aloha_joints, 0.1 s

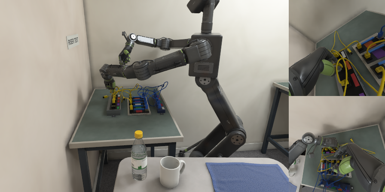R joints 83 25 -71 67 106 -73 54, 556 -5 291, -52 66 -54, 82 20 -54, 28, tips 15 26 124, 24 68 126, 6 69 126, -10 40 66, -21 39 59. L joints 70 20 -71 44 101 -63 -50, 613 103 83, -12 -5 -99, -42 91 1, 0, tips 16 -35 125, 16 -56 126, 7 -45 62, -10 -43 56, -22 -41 51. Torso joints 457. Base. Camera 13 1293 553, 28 -89 -35, -95 -30 -1
[1.214, 0.343, -1.244, 0.771, 1.761, -1.101, -0.873, 0.00, 0.016, -0.035, 0.125, 0.016, -0.056, 0.126, 0.007, -0.045, 0.062, -0.010, -0.043, 0.056, -0.022, -0.041, 0.051, 1.451, 0.431, -1.235, 1.174, 1.842, -1.266, 0.951, 0.29, 0.015, 0.026, 0.124, 0.024, 0.068, 0.126, 0.006, 0.069, 0.126, -0.010, 0.040, 0.066, -0.021, 0.039, 0.059, 0.457, 0.000, 0.000, 0.000]

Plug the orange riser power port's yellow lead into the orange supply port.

[1.218, 0.347, -1.245, 0.787, 1.753, -1.105, -0.856, 0.00, 0.019, -0.069, 0.109, 0.023, -0.023, 0.108, 0.007, -0.045, 0.062, -0.010, -0.043, 0.056, -0.021, -0.041, 0.052, 1.452, 0.434, -1.235, 1.182, 1.841, -1.265, 0.956, 0.29, 0.015, 0.026, 0.124, 0.024, 0.069, 0.126, 0.006, 0.069, 0.126, -0.010, 0.040, 0.066, -0.022, 0.039, 0.058, 0.457, 0.000, 0.000, 0.000]
